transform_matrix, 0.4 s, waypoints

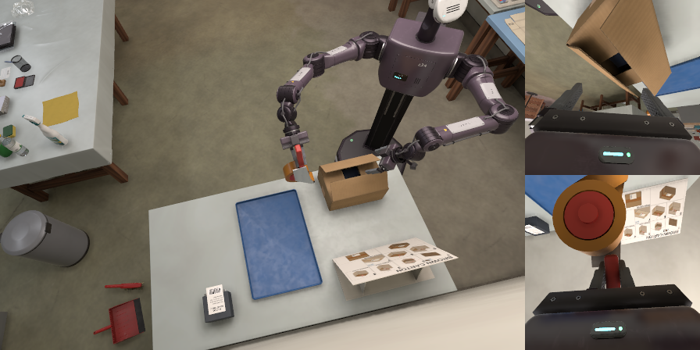R 777 -271 424, 64 58 -50, -62 78 10, 22. L 561 -5 272, -3 -57 -82, 100 -5 0, 110. Base. Camera 1321 -53 1492, -36 -28 -89, -45 89 -10
right matrix: -0.447 -0.623 0.642 0.777 -0.244 0.775 0.583 -0.271 -0.861 0.104 -0.498 0.424; gripper: 0.022
left matrix: 0.043 0.999 -0.027 0.561 0.819 -0.051 -0.572 -0.005 -0.573 0.003 -0.820 0.272; gripper: 0.110
base: 0.000 0.000 0.000

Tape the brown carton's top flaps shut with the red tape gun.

right matrix: -0.496 -0.609 0.619 0.772 -0.178 0.769 0.614 -0.269 -0.850 0.194 -0.490 0.363; gripper: 0.000
left matrix: 0.047 0.998 -0.031 0.555 0.815 -0.057 -0.577 0.001 -0.577 0.002 -0.816 0.215
